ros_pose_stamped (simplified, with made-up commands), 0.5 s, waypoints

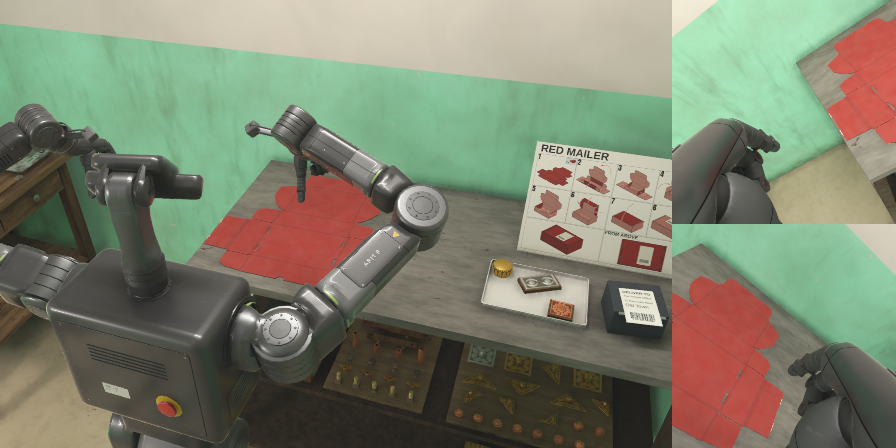R 497 -80 1179, 0 0 -100, 100 0 0, 72, tips 15 -12 123, 16 105 124, 6 44 75, -10 40 66, -22 39 60. L 378 383 1176, 3 -10 -100, -100 -4 -2, 72, tips 15 12 123, 16 -105 124, 6 -44 74, -10 -40 66, -21 -39 60. Base. Camera -594 -537 1944, 75 28 -60, 33 -95 -3
right_pose: {position: {x: 0.4966, y: -0.0802, z: 1.1790}, orientation: {x: -0.707, y: -0.707, z: -0.001, w: 0.000}}
right_gripper: {position: 0.0719}
right_thumb: {thumb_x: 0.0151, thumb_y: -0.0123, thumb_z: 0.1230}
right_index: {index_x: 0.0156, index_y: 0.1055, index_z: 0.1238}
right_middle: {middle_x: 0.0064, middle_y: 0.0438, middle_z: 0.0748}
right_ring: {ring_x: -0.0100, ring_y: 0.0402, ring_z: 0.0662}
right_little: {little_x: -0.0215, little_y: 0.0390, little_z: 0.0597}
left_pose: {position: {x: 0.3782, y: 0.3835, z: 1.1762}, orientation: {x: 0.721, y: -0.691, z: 0.042, w: 0.025}}
left_gripper: {position: 0.0718}
left_thumb: {thumb_x: 0.0151, thumb_y: 0.0123, thumb_z: 0.1230}
left_index: {index_x: 0.0156, index_y: -0.1055, index_z: 0.1238}
left_middle: {middle_x: 0.0060, middle_y: -0.0436, middle_z: 0.0744}
left_ring: {ring_x: -0.0101, ring_y: -0.0399, ring_z: 0.0663}
left_little: {little_x: -0.0214, little_y: -0.0391, little_z: 0.0597}
base: {forward: 0.0000, left: 0.0000, turn_left: 0.000}

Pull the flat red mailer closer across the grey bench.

right_pose: {position: {x: 0.4967, y: -0.0802, z: 1.1789}, orientation: {x: -0.707, y: -0.707, z: 0.000, w: 0.000}}
right_gripper: {position: 0.0715}
right_thumb: {thumb_x: 0.0149, thumb_y: -0.0120, thumb_z: 0.1231}
right_index: {index_x: 0.0157, index_y: 0.1056, index_z: 0.1242}
right_middle: {middle_x: 0.0057, middle_y: 0.0437, middle_z: 0.0752}
right_ring: {ring_x: -0.0107, ring_y: 0.0402, ring_z: 0.0662}
right_little: {little_x: -0.0215, little_y: 0.0391, little_z: 0.0598}
left_pose: {position: {x: 0.4416, y: 0.4368, z: 1.1217}, orientation: {x: 0.743, y: -0.645, z: 0.139, w: 0.110}}
left_gripper: {position: 0.0715}
left_thumb: {thumb_x: 0.0150, thumb_y: 0.0120, thumb_z: 0.1231}
left_index: {index_x: 0.0157, index_y: -0.1057, index_z: 0.1242}
left_middle: {middle_x: 0.0061, middle_y: -0.0436, middle_z: 0.0751}
left_ring: {ring_x: -0.0097, ring_y: -0.0405, ring_z: 0.0664}
left_little: {little_x: -0.0215, little_y: -0.0391, little_z: 0.0598}
base: {forward: 0.0000, left: 0.0001, turn_left: 0.000}
